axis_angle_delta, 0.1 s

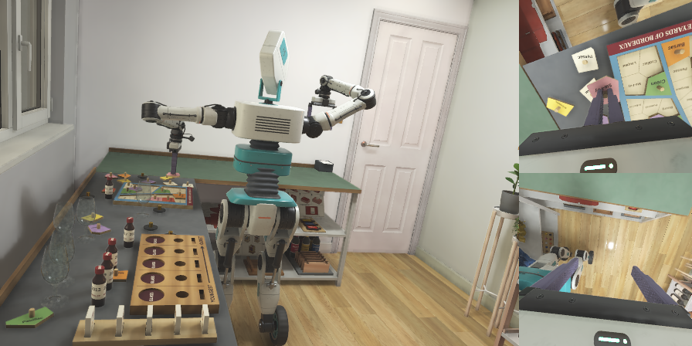R 282 -373 423, 0 0 -100, 0 -100 0, 128. L 301 423 94, 1 1 -100, -99 17 -1, 11. Base. Camera -1830 495 614, 94 -25 -22, -22 -97 13

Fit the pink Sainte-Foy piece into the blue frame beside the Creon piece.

right position: 0.0 0.0 0.0; rotation: -0.71 -0.69 0.11 0.1
left position: -4.9 1.7 -1.0; rotation: 0.03 0.17 -0.99 3.0; gripper: 0.0
base: 0.0 0.0 0.0
